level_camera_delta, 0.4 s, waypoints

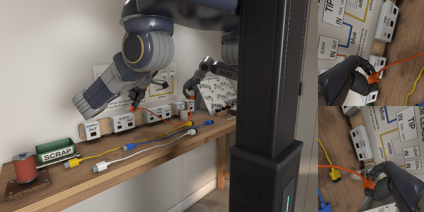R 192 191 1092, 23 88 41, -87 0 48, 25, tips 15 26 125, 24 66 125, 6 66 125, -10 43 56, -22 42 51. L -139 195 901, -46 88 -6, 13 0 -99, 26, tips 16 -25 124, 24 -65 126, 6 -65 125, -10 -43 56, -22 -42 51. Base. Camera 1250, -1 21 98, 100 6 0

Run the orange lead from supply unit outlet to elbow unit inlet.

R441489449500473500485t501513497i499493498m500495498r499500500l500500500 L486490494501535500485t502482495i498510497m500506497r501500500l501501501 B500500500
